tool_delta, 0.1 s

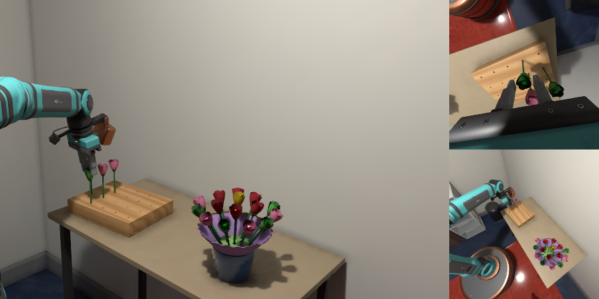R -396 567 1411, 12 99 13, -74 0 67, 36. Base. Camera 735, 2 32 95, 100 -6 0

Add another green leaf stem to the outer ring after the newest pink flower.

R502500515499500500500 B500500500
